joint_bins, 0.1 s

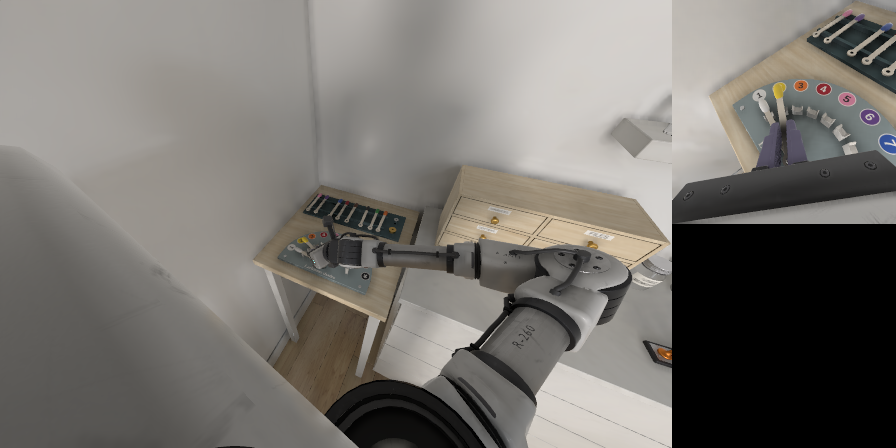R joints 27 97 -109 131 41 -36 -122, 577 357 858, 23 69 -68, 95 -30 1, 9. Torso joints 622. Camera 237 47 1418, 59 41 -70, 57 -82 0

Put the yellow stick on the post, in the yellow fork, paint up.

128 127 127 128 126 128 128 0 128
